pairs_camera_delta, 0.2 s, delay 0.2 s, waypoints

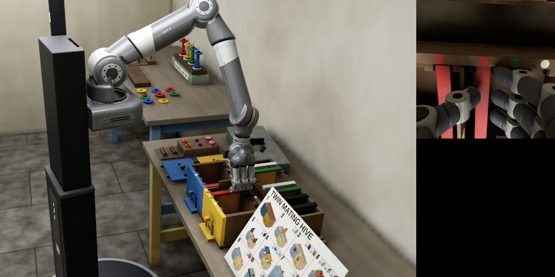R 108 171 1777, -6 90 43, 35 43 -83, 12, tips 0 -19 175, 30 18 178, 0 17 178, -30 18 178. Base. Camera 1083, 6 -90 -44

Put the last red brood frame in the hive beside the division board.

position x=+1 y=-17 z=-8 rotation rx=+0.0 ry=-0.1 rz=-0.1 grip=+7 thumb thumb_x=+0 thumb_y=-5 thumb_z=+1 index index_x=+0 index_y=+0 index_z=+0 middle middle_x=+0 middle_y=+0 middle_z=+0 ring ring_x=+0 ring_y=+1 ring_z=+0 | base forward=+0 left=+0 turn_left=+0.0
